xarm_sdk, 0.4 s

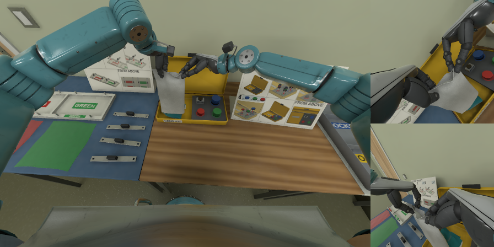R 569 6 274, -26 84 -47, 96 30 0, 0, tips 14 40 125, 21 52 126, 4 53 125. L 573 89 272, 1 6 -100, -98 20 0, 0, tips 16 -41 123, 21 -55 124, 4 -55 124. Base. Head 0 55. Camera 139 0 556, 57 0 -82, 0 -100 0
right.set_servo_cartesian([569.4, 6.3, 273.8, 179.5, -61.8, 107.6])
right.set_gripper_position(0)
right.move_thumb(14.1, 39.6, 124.7)
right.move_index(20.8, 51.7, 126.0)
right.move_middle(4.0, 52.6, 125.3)
left.set_servo_cartesian([573.5, 89.4, 271.6, -179.9, 3.5, -101.7])
left.set_gripper_position(0)
left.move_thumb(15.7, -40.6, 122.6)
left.move_index(21.4, -54.5, 124.4)
left.move_middle(4.3, -55.4, 124.1)
base.move(0.0, 0.0, 0.0)
head.move(-0.1, 55.0)

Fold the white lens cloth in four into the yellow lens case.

right.set_servo_cartesian([597.3, 2.6, 230.5, 177.1, -56.1, 106.4])
right.move_thumb(16.4, 50.0, 122.1)
right.move_index(20.1, 44.4, 123.4)
right.move_middle(4.2, 50.5, 124.3)
left.set_servo_cartesian([601.2, 85.2, 228.7, -177.9, 2.7, -102.2])
left.set_gripper_position(1)
left.move_thumb(15.9, -43.0, 121.8)
left.move_index(21.1, -51.8, 123.4)
left.move_middle(4.3, -55.6, 123.7)
base.move(0.0, 0.1, 0.0)
head.move(0.0, 55.0)
